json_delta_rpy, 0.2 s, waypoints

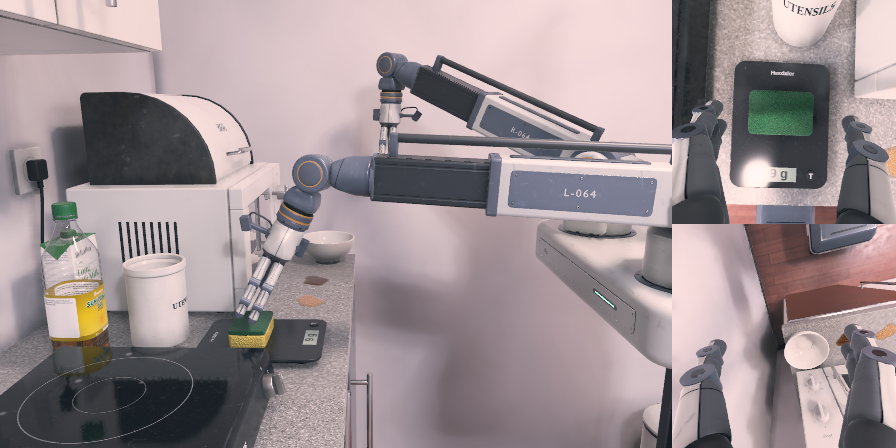R 473 -513 276, 3 0 -100, 15 99 0, 126, tips 0 -75 146, 12 74 147, -12 74 147. L 728 67 94, 45 0 -90, -1 -100 0, 126, tips 0 75 145, 12 -74 147, -12 -74 147. Camera 535 964 426, 6 -97 -22, -100 -5 -2

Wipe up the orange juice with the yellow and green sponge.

{"right": {"position": {"x": -0.9, "y": 0.2, "z": 1.5}}, "left": {"position": {"x": -0.1, "y": 0.4, "z": 1.6}}}
